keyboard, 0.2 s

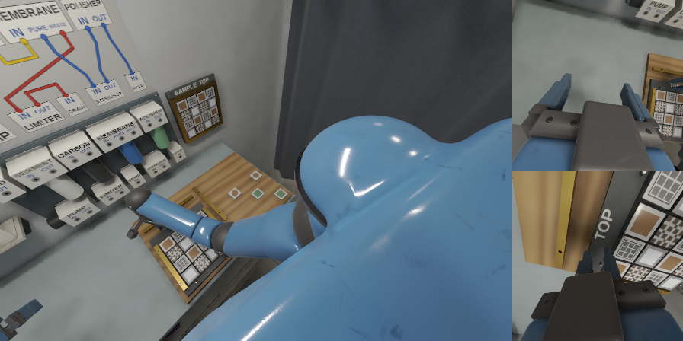R -376 753 312, 0 100 -1, 97 0 -24, 24. L -562 552 -5, -44 80 41, 68 0 74, 94. Base. Camera 820, 0 77 63, 100 0 0

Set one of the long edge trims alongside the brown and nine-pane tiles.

R> a9 w23 e8
